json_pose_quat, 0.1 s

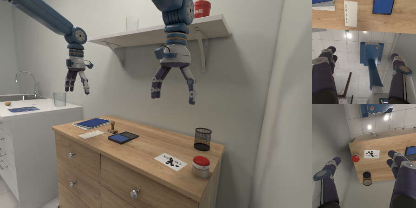R 563 -282 297, 2 1 -100, 10 100 1, 113, tips 0 -66 146, 12 64 147, -12 64 147. L 533 196 278, 0 0 -100, 0 -100 0, 126, tips 0 75 145, 12 -74 147, -12 -74 147. Camera 154 -488 345, 83 54 -16, 55 -83 5
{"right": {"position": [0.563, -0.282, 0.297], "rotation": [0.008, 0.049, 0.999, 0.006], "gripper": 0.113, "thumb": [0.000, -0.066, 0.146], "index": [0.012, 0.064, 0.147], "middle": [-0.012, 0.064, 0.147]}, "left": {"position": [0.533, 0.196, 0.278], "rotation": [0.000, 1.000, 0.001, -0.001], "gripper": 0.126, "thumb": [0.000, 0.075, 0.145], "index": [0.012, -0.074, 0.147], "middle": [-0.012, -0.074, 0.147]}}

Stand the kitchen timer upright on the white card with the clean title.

{"right": {"position": [0.580, -0.304, 0.275], "rotation": [0.035, 0.225, 0.973, 0.030], "gripper": 0.107, "thumb": [0.000, -0.064, 0.146], "index": [0.012, 0.063, 0.147], "middle": [-0.012, 0.063, 0.147]}, "left": {"position": [0.534, 0.196, 0.278]}}
